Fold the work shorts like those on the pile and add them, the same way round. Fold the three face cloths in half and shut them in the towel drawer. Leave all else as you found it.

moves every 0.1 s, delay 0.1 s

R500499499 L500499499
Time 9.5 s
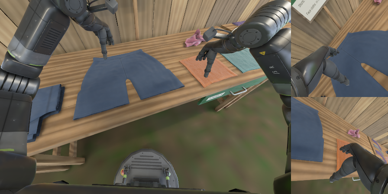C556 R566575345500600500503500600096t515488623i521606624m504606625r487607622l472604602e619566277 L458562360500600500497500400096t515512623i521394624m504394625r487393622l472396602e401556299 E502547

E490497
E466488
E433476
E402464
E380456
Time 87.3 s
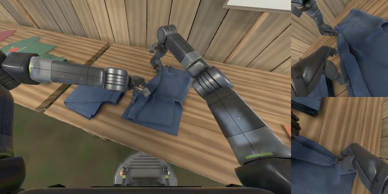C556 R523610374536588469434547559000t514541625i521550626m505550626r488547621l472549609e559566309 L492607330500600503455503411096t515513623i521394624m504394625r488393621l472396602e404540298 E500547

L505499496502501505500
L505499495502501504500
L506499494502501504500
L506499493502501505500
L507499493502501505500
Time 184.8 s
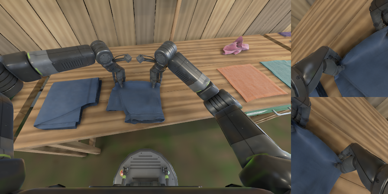C556 R511611349496594465487534593004t517532625i522551626m505549627r487548622l472549610e577586300 L466611349504593465487465407002t517465624i522446626m501450626r487452622l472451609e398545295 E500547

R500459491505500500500e506477508 L501460491505499499500
R501459489505500501500e513469508 L501459489506499499500e492481491
R502460487505500501500e517463507 L501461486506500500500e492481490
R501463485505500501500e517463504 L501462484506500500500e491482489
R501463483506500501500e516462503 L501463482505500499500e491485488
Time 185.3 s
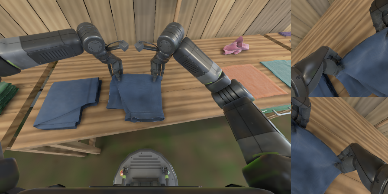C556 R511592345496596473486527595003t516532625i522551626m503549626r487548622l472549610e581574303 L466592345506596473487474404002t517465624i522446626m503449626r487453622l472451609e394537290 E500547

R500463482506500501500e516461501 L500462482505500499500i497524489
R501463482505500501500e513462500 L500463482505500499500
R501462483505500501500e510463499 L501462483505500499500
R501463483505500501500e508465498 L501463484505500499500t504458478i497525488m503515492
R501462484505500501500e506464497 L501463484505500500500
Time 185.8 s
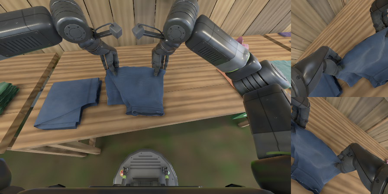C556 R511575337494598482486517598003t516532625i522551626m503549626r487548622l472549610e588555304 L466575338507598483487484402002t517465624i522446626m503449627r487453622l472451609e389530284 E500547

R501462484505500501500e506464495 L501462484505500500500
R500462484505499501500e504464494 L501462484505500499500
R501463484505500501500e504464492 L501462484505501499500i497526488
R501463485504500501500e501469493 L500463484505500500500t504458477
R501464485504500501500e501473493 L500464485504500500500
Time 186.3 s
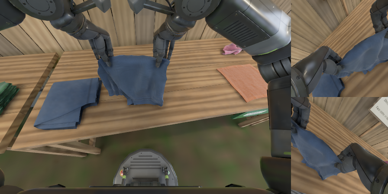C556 R511557330493599491486508599003t516532625i522551626m503549626r487548622l472549610e591537301 L466557330508599492487493401002t517465625i522446627m502449627r487453622l472451609e387523279 E500547

R501468487504500501500e502472491 L501469486504500500500t504457477
R500473489504500500500e502474490 L501474489503500499500i497526487
R501479491503500500500 L501480491502500499500
R501488494 L500488495501500500500
L500494498
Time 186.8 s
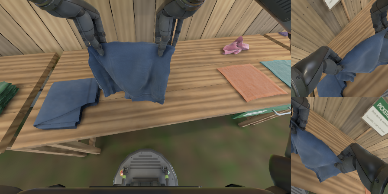C556 R512542325493600498486501599003t516532625i522551626m503549626r487548622l472549610e592524297 L466542325509600498487499401002t517465625i521446627m502449627r487453622l472451609e387517275 E500547

hold
hold
hold
hold
hold
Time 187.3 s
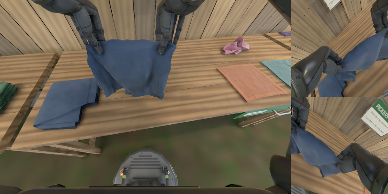C556 R512541324492600498486501599003t516532625i522551626m503549626r487548622l472549610e592523297 L466541324509600498487500401002t517465625i521446627m502449627r487453622l472451609e387516275 E500547

hold
R507499500500498500500 L508499496500498500500
R514499501500496501500 L517499493500496500500
R523498501500494501500 L526499489501493500500
R528498501500492501500 L532498487501492500500
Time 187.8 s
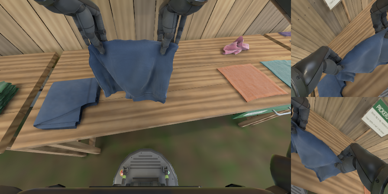C556 R514541324492600498483501599003t516532625i522551626m503549626r487548622l472549610e595525296 L469541323509600499489500401002t517465625i521446627m502449627r487453622l472451609e390515276 E500547

R530498501501491500500 L534498486500491500500e529477511
R530499501500491500500 L534498486500491500500
R529499501500492500500 L533499486500491500500
R528500501500492501500 L532500487500491500500
R528498501500491501500 L532499488500491500500
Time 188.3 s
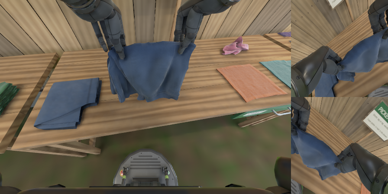C556 R528542326492600497469500595003t517532625i522551626m503549626r487548622l472549610e607532290 L485541318509600501504500400002t517465625i521446627m502449627r487453622l472451609e403505282 E500547

R528498501500491500500 L532499487500491500500
R528498501500491500500 L533499487500491500500e540481503
R528499501500491500500 L532499487500491500500
R528499501500491500500 L532498487500491500500
R527499501500491500500 L532499487500492499500
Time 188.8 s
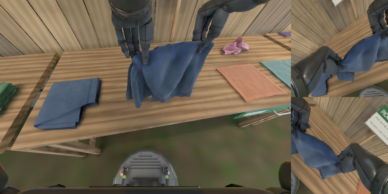C556 R542541327492600496455500589003t517532625i522551626m503549626r487548622l472549610e617538282 L501541312508600502520501402002t516465625i522446627m502449627r487453622l472451609e422496284 E500547

R527498501500491500500 L532499488500492499500
R527498501500491500500 L531499488500491500500
R527498501500491500500e512504484 L532498488500491500500
R527499500500491500500e510504486 L532498488500492500500
R525498500500492500500e508505489 L529499489500492499500
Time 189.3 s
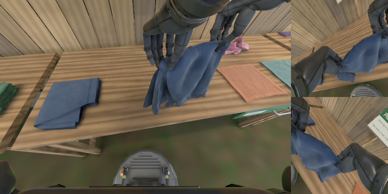C556 R556542328492600495441500581003t517532625i522551626m503549626r487548622l472549610e623542275 L517541306508600503535500406002t516465625i522446627m502449627r487453622l472451609e443491284 E500547

R522499500500492500500e506506492 L525499490500493499500
R517498500500494499500e505504493 L520499493500494499500
R513498500500495499500e504502494 L515498494500496500500
L508499496500497500500
R502498499
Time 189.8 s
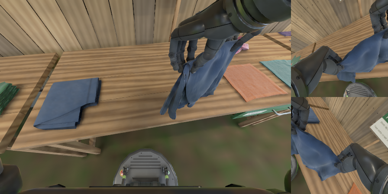C556 R567542329493600494432500573003t517532625i522551626m503549626r487548622l472549610e625544271 L530541303508600504545500411002t516465625i522446627m502449627r487453622l472451609e458490281 E500547

hold
hold
hold
hold
R498498499 L498498498
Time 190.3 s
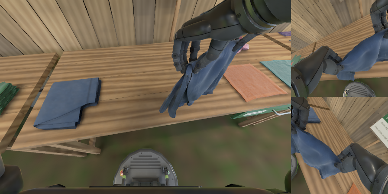C556 R567541329494600494431500573003t517532625i522551626m503549626r487548622l472549610e626544270 L530541302508600504546500411002t516465625i522446627m502449627r487453622l472451609e459490281 E500547

hold
hold
hold
hold
hold
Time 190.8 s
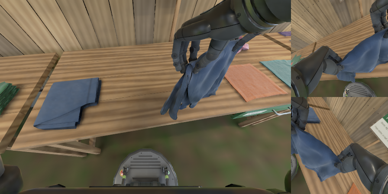C556 R567541329494600494431500573003t517532625i522551626m503549626r487548622l472549610e626544271 L530541302508600504546500411002t516465625i522446627m502449627r487453622l472451609e459490281 E500547

B501499505
B502498513
B503497523
B503496531
B505495540
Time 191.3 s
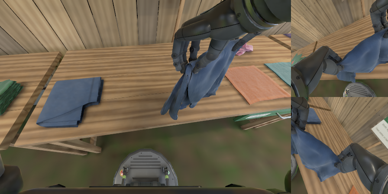C556 R567541329494600494431500573003t517532625i522551626m503549626r487548622l472549610e626544271 L530541302508600504546500411002t516465625i522446627m502449627r487453622l472451609e459490281 E500547

B506494548
R498498499 B507494554
B507493560
B508492566
B509491572
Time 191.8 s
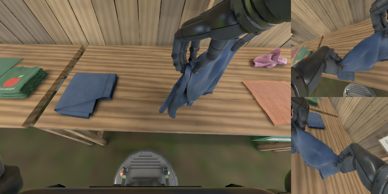C556 R567541329494600494431500573003t518533625i522551626m503549626r487548622l472549610e625544271 L530541302508600504546500411002t516465625i522446627m502449627r487453622l472451609e459490281 E500547

B510491575
B510490578
B510490580
B511490581
B511491581
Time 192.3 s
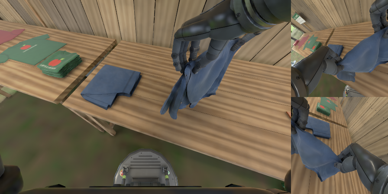C556 R567541329494600494431500573003t518533625i522551626m503549626r487547622l472549610e625543271 L530541302508600504546500411002t515465625i522446627m502449627r487452622l472451609e459490281 E500547

B510491580
B510490580
B510490575
B509491571
B508492567
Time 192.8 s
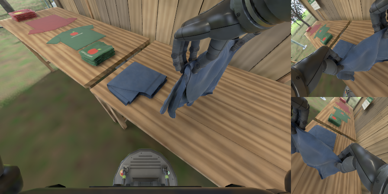C556 R567541329494600494431500573003t518533625i522552626m503549626r487547622l472549610e626543271 L530541302508600504546500411002t515465625i522446627m502449627r487452622l472451609e459490281 E500547

B508493562
B507494555
B506494548
B505495540
B504496533
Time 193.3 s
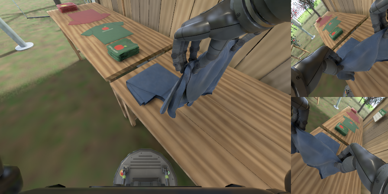C556 R567541328494600494431500573002t519533625i522552626m503548626r487547621l472549610e626543271 L530541302508600504546500411002t515465625i522446627m502449627r487452622l472451609e459490280 E500547

B503497524
B502498515
hold
hold
hold
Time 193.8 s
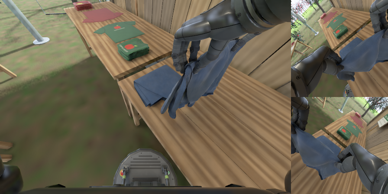C556 R567541328494600494431500573002t519533625i522552626m503548626r487547621l472549610e626543270 L530541302508600504546500411002t515465625i522446627m502449627r487452622l472451609e459490280 E500547

hold
hold
hold
hold
hold
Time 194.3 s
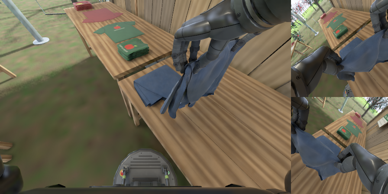C556 R567541329494600494431500573002t519533625i522552626m503548626r487547621l472549610e626544271 L530541302508600504546500411002t515465625i522446627m502449627r487452622l472451609e459490281 E500547

hold
hold
hold
hold
hold
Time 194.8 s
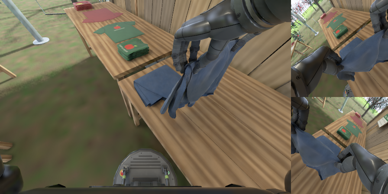C556 R567541329494600494431500573002t519533625i522552626m503548626r487547621l472549610e626544271 L530541302508600504546500411002t515465625i522446627m502449627r487452622l472451609e459490281 E500547

hold
hold
R496500503 L496500503
R493502507499500499500 L493502508499500499500
R490505512498500498500 L490505513498500499500
R489507515498501498500 L488507515498500499500
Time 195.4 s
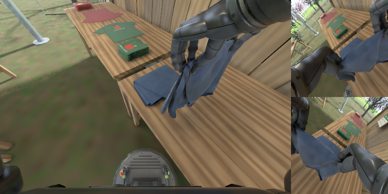C556 R566542330494600494431500573002t519533625i522552626m503548626r487547621l472549610e625544272 L529542304508600504546500411002t515465625i522446627m502449627r487452622l472451609e457491282 E500547

R489509516498501498500 L488509516498501499500
R489510515 L489510515498501499500
R489510514499500498500 L489511514498500499500
R490511513499500498500 L489512514498500499500
R491513512 L490513513498500498500
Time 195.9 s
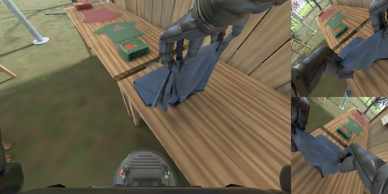C556 R561547338497599490432505573002t519533625i522552626m503548626r487547621l472549610e620544279 L524547311510600500545495411002t515465625i522447626m502449627r487452622l472451609e452495287 E500547

R491514511499500499500 L490515512498500499500
R491515511498500499500 L491516511498500499500
R491515511498500498500 L492515511
R491515511 L491515511499500499500
R491515511499500498500 L490515511498500499500e492507506
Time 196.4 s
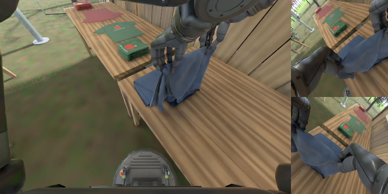C556 R557555344499599488432509573002t519533625i522552626m503548626r487547621l472549610e617546283 L520555318512599496545491411002t515465625i522447626m502449627r487452622l472451609e447500292 E500547

R491515511 L491516511498500499500
R491514511499500499500 L491515511498500499500
R492514510498500499500 L492515510498500499500
R492512509498500498500 L492513509
R494510507 L493510507499499499500
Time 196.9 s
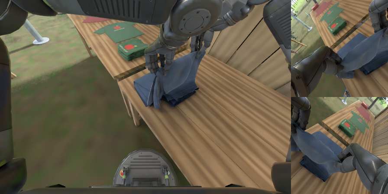C556 R553563350501599485432512573002t519533625i522552626m503548626r487547621l472549610e613549287 L516563324513599493544488411002t515465625i522447626m502449627r487452622l472451609e443504295 E500547

R495507504 L495507505
L497503502
R498500500
hold
hold
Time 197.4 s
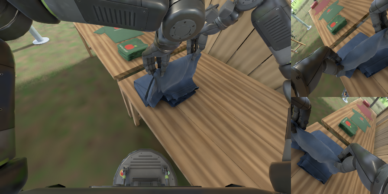C556 R552567352503599484432513573002t519533625i522552626m503548626r487547621l472549610e611550289 L515567326514599492545487412002t515465625i522447626m502449627r487452622l472451609e441507297 E500547

hold
L499499499
hold
hold
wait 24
R497503502499500499500 L497503502499500499500
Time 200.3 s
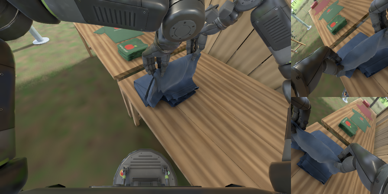C556 R552567352503599484433513573002t519533625i522552626m503548626r487547621l472549610e611550289 L515567326514599492545487412002t515465625i522447626m502449627r487452622l472451609e441507297 E500547

R495508506498500498500 L494508506498500499500
R491513511498500498500 L491514511497500498500
R489515513498500498500 L489516514497500498500
R489517514498501498500e487501511 L488518515497500498500
R489517514498501497500 L489517514497500499500
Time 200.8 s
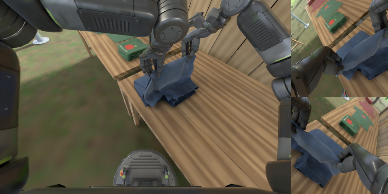C556 R549573357505598481433517572002t519533625i522552626m503548626r487547621l472549610e607551292 L512573331516598488544482412002t515465625i522447626m502449627r487452622l472451609e438511299 E500547

R489517514498500497500 L489518514497500499500
R489517514498500498500 L489517514498500498500e492512505
R490518514497500498500 L489518514498500498500e492513505
R489517514498500497500 L489517514497500498500e493513505
R489517514498500497500 L489518514497500498500
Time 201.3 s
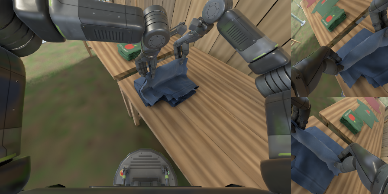C556 R544582364509597477434524572002t519533625i522552626m503548626r487547621l472549610e600552297 L507582338518597483543477413002t515465625i522447626m502449627r487452622l472451609e434517301 E500547

R489517514498500497500 L489517515497500498500
R490518514497500497500 L489519515497500498500
R489517515497500497500 L489518515497500498500
R489517515497500498500 L489518514497500498500
R489518514498500498500 L489517514497500498500
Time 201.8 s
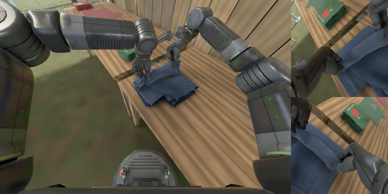C556 R539592372514595472435530570002t519533625i522552626m503548626r487547621l472549610e589554303 L502592346521595478542470414002t515465625i522447626m502449627r487452622l472451609e430525304 E500547

R490518514498500497500 L489518514496500498500
R490518514498500497500 L490518514497500498500
R490517512498500497500 L491518512497500499500
R492515510498500498500 L492516511497500499500
R494512508498500498500 L494513508e501508502
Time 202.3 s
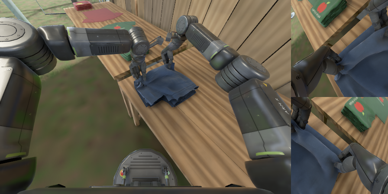C556 R535601379518593468437536569002t519533625i522552626m503548626r487547621l472549610e575555308 L497601353524593472541464416002t515465625i522447626m502449627r487452622l472451609e428533306 E500547

R496509506 L495510506499500499500
R497505503
L499501501
L500500499
hold
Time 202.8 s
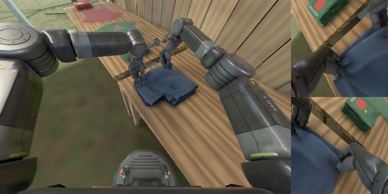C556 R533604381519592466437538568003t518533625i522552626m503548626r487547621l472549610e566555309 L496604356525592470541462417002t515465625i522447626m502449627r487452622l472451609e428535306 E500547

hold
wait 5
R499498500 L499498501
R498496502501500500500 L498496503501499501500
R497495503502500501500 L497495504
R496495503502500501500 L497495503502499501500
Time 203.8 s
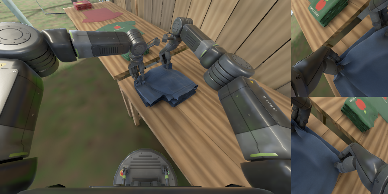C556 R533603382519593467437537568002t519533625i522552626m503548626r487547621l472549610e564554310 L495604357524593471542463417002t515465625i522447626m502449627r487452622l472451609e428535306 E500547

R497496503502500501500 L497496503
R497496502502500501500 L497496503502500501500
R498497501 L497497502
hold
hold
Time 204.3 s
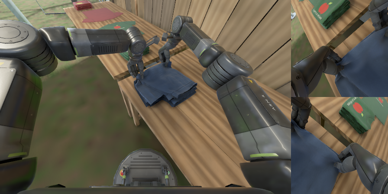C556 R531602384517594469437534569002t519533625i522552626m503548626r487547621l472549610e563554310 L494602358523594473542466416002t515465625i522447626m502449627r487452622l472451609e428534306 E500547

hold
hold
hold
R501499497 L501499499
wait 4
R499498499501500501500 Li497525488
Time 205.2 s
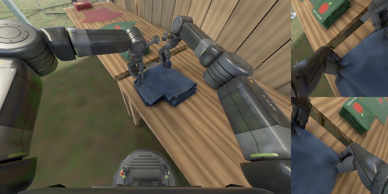C556 R532602384517594469437534569002t519533625i522552626m503548626r487547621l472549610e563554310 L494602358523594473542466416002t515465625i522447626m502449627r487452622l472451609e428534306 E500547

R499498499501500502500t500531486i498485493m502497496r499507502l498507501 L499499500502500501500t504469485i498514493m502506495r499493501l498493502
R498498500502500503500t498504497i500509500m501517500r499518502l497520502 L498498501503500502500t501496497i499491499m502486499r499482502l497482503
R498498501503500503500t497482500i500527500m500533501r499532501l500532500 L497497502504500502500t500521500i500472500m500474500r498468501l500469500
R497497502503500503500t497474500i499526499m500527500r500528499l501527499 L497497503504500502500t500529500i500474499m501475499r501473499l501475499
R497497502503500503500t497473500i499522498m501516498r502517498 L496497503504500502500t500528500i500477498m502484498
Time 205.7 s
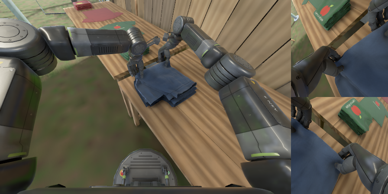C556 R531602385514595472435530570028t516527624i522568627m503571627r486571623l470573611e565555309 L493602359521595477543470415027t515472624i521430627m502431627r485428624l470427612e428534306 E500547

R497497503503500503500t499488500m501507499r501508498l502508498 L496497504504500502500t500512500i500492499m502490499r502493498l502492498
R497497504504500503500t500498500i500504499m500504499 L496497504504500502500t500502500i500498500
R496496505504500503500i500501500r500502500 L496497505504500502500t500498500m500497500
R496496505504500503500i500500501 L496497505504500502500
R495496504503500503500t500501500 L496496505504500502500
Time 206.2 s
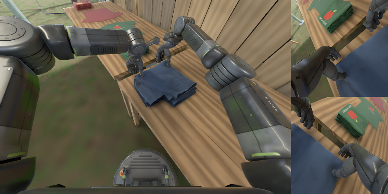C556 R529601388509597478434522572059t515510624i521583625m504583625r487584621l472586609e566555309 L491601362518597483544477413058t515490624i521417625m504417625r487417621l472415609e428532306 E500547

R496496504503500503500 L496496505504500502500
R497494503503500503500 L497494503504500501500
R498491501503500503500 L498491502504500501500
R499488500503500503500 L498488501503500502500
R499487499503500502500 L499487501503500502500
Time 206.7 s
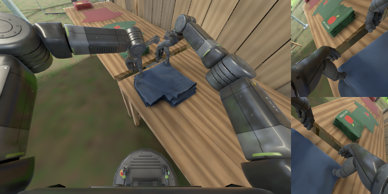C556 R527599390504598483433515572058t515510624i521583626m504583625r487584622l472586609e567555309 L490599364515598490544484412057t515489624i521417625m504417625r487417621l472415609e428531305 E500547

R499486499503500502500 L500486500503500501500e502491498
R500486498502500502500e506495499 L500486499503500501500
R501486498502501502500e506494499 L500486498503500501500
R500486498502500502500 L500486498502500502500
R501487497502500502500 L500487498502500501500
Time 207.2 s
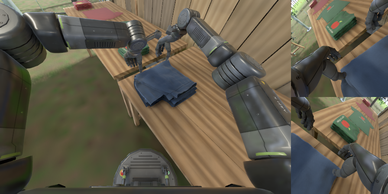C556 R527592391500599487433509573058t515510624i521583626m504583625r487584622l472586609e571553309 L490592365512599495545490411057t515489624i521417625m504417625r487417621l472415609e428525304 E500547

R500487497502500502500 L500487498502500501500
R501487497 L500488498502500501500
R501488497502500501500 L501489497502500501500
R501490497 L501490497
R501493497501500501500 L501492497501500501500
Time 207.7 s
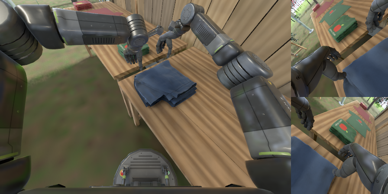C556 R527587390498599490433506574058t515510624i521583626m504583625r487584622l472586609e574552308 L490587364511599498545493411057t515489624i521417625m504417625r487417621l472415609e428523303 E500547

R500496498
L500498499
hold
hold
R500498498
R505497495501501500500 L494498497501502500500
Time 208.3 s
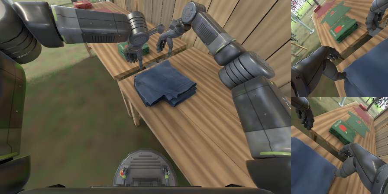C556 R527586390497599490433505574058t515510624i521583626m504583625r487584622l472586609e575552308 L490586364510600498545494411057t515489624i521417625m504417625r487417621l472415609e429522302 E500547

R513496489501504500500 L483497496501505500500
R524495483501507499500 L470495495501508501500
R531494477501510499500 L460493493501511502500e458499485
R536493473501511499500e549502478 L454492492501513502500e454498481
R538493471502512499500 L452492491501514502500e452501477
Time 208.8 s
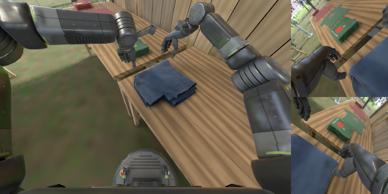C556 R536584384497600492439504579058t515510624i521583626m504583625r487584622l472586609e588554303 L480584362508600499536496407057t515489624i521417625m504417625r488417621l472415609e417521299 E500547

R538491472502512499500 L452492492501514502500e454503475
R538493472501512499500 L452494491501513502500e457506474
R538493474501511499500 L452493492501513502500e459508472
R538492474501511499500 L452492492501513502500e460509469
R538493473501512498500 L453493492501513502500e465511470
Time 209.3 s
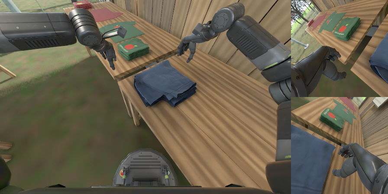C556 R557581370497600497458502591058t515510624i521583626m504583625r487584622l472586609e614554287 L454581359504600499511499401057t515489624i521417625m504417625r488417621l472415609e391524283 E500547

R538492472501512498500 L453493492500514502500e467513469
R537492474502511498500 L454493492501513502500e472513471
R533493477502510499500 L458493493501512502500e476511472
R528495480501509499500 L465494494501510501500
R523496484500507500500 L472496495500508501500
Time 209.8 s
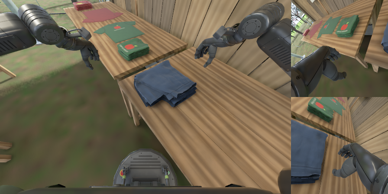C556 R573578359499600500475500597058t515510624i521583626m504583625r487584622l472586609e624553275 L434578356501600500491500400057t515489624i521417625m504417625r488417621l472415609e379529271 E500547

R515496489500504500500 L481496497500505501500
R507498494 L491498498
hold
L500499499
hold
